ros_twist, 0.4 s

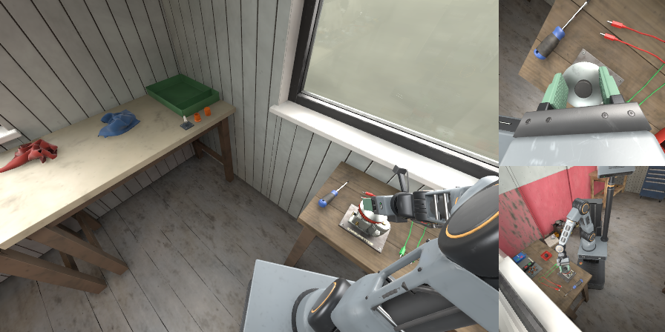R 402 -160 935, 51 14 -85, 27 -96 0, 53. Base. Head 12 49. Camera 16 183 1476, 64 14 -75, 21 -98 0

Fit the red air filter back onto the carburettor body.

twist: {linear: {x: -0.002, y: 0.000, z: 0.015}, angular: {x: 0.00, y: 0.00, z: 0.00}}
gripper: {position: 0.066}
cmd_vel: {linear: {x: 0.000, y: 0.000}, angular: {z: 0.000}}
head: {pan: 0.00, tilt: 0.00}
